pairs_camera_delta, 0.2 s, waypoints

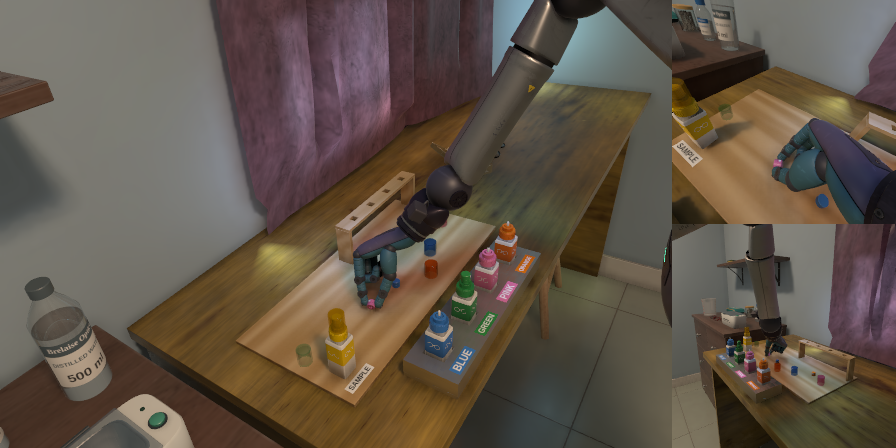R 62 132 910, -8 99 11, -93 -12 36, 3, tips 15 33 125, 16 58 127, 7 44 67, -10 41 59, -21 41 54. Base. Camera 635, -9 -84 -54

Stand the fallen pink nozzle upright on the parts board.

position x=-2 y=+0 z=+0 rotation rx=+10.6 ry=+1.4 rz=-3.6 grip=-3 thumb thumb_x=+1 thumb_y=+9 thumb_z=-2 index index_x=+1 index_y=-9 index_z=-2 middle middle_x=+0 middle_y=+0 middle_z=+1 ring ring_x=-1 ring_y=+1 ring_z=+1 little little_x=+0 little_y=+0 little_z=+1 | base forward=+0 left=+0 turn_left=+0.0
